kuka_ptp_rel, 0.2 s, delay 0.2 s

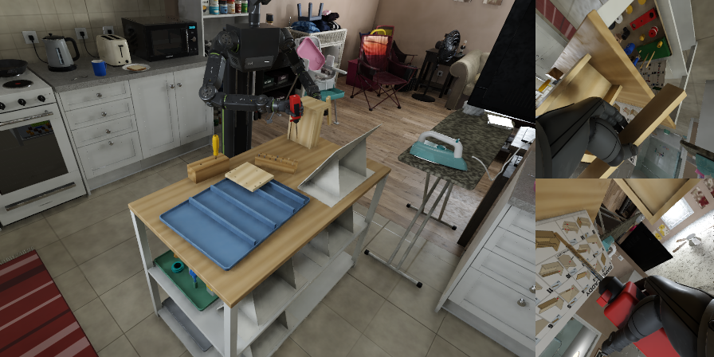R joints 31 35 -43 96 -12 -4 -33, 647 -113 1090, 100 -4 6, 3 100 5, 31, tips 13 -2 106, 22 45 100, 4 38 100, -12 40 99, -24 48 90. L joints -33 45 -1 117 29 -6 -108, 434 318 939, 97 24 -2, -20 83 52, 23, tips 12 -20 104, 16 -57 105, 2 -56 105, -10 -55 103, -23 -52 92. Torso joints 830. Base. Camera 1633 -1053 1646, -64 51 -57, 58 81 7

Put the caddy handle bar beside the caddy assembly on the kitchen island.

R: PTP_REL {A1 -1.51, A2 1.77, A3 -0.24, A4 0.57, A5 0.01, A6 -3.12, A7 -0.16}
R: GRIP(15.4)
L: PTP_REL {A1 -0.09, A2 -1.01, A3 -1.08, A4 -1.26, A5 -0.95, A6 1.39, A7 -0.42}
L: GRIP(7.9)
